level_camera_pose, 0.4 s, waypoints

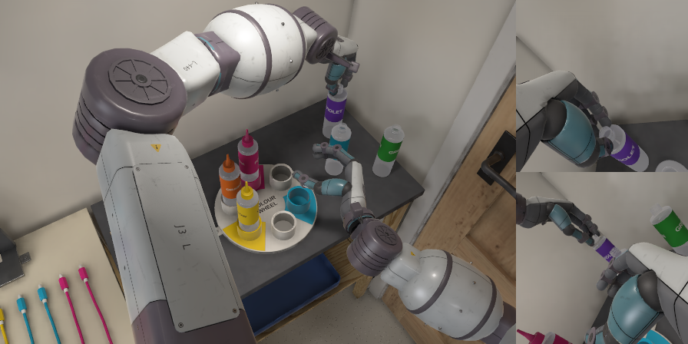R 109 807 608, -78 20 59, 60 0 80, 63, tips 21 17 153, 34 99 154, 9 100 154. L 180 738 798, 4 100 4, -53 6 -84, 11, tips 22 -43 153, 34 -78 155, 9 -71 153. Base. Camera 1757, -1 81 59, 100 1 0
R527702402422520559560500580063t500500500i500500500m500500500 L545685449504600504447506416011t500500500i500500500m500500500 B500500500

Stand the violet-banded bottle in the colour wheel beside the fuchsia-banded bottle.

R527702402422520559561500580063m500501500 L529678434504600503446505416000t503482494i498515496m499507497
